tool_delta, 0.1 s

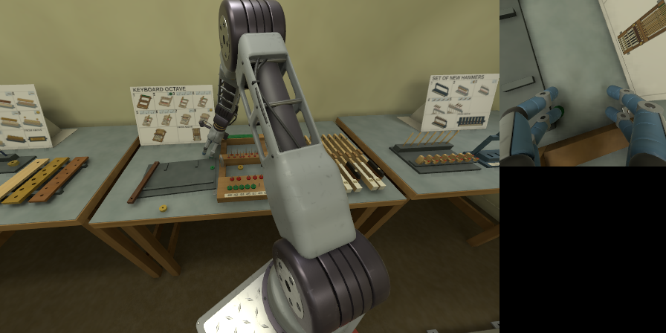R -202 513 697, -43 89 14, 16 -7 98, 72, tips 18 -44 147, 18 44 146, -18 44 146, -18 -43 145. Base. Head -35 43. Camera 542, 0 68 74, 100 0 0

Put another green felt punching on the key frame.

R503500507499500499501t500499500i500500500m500500500r500497502 B500500500
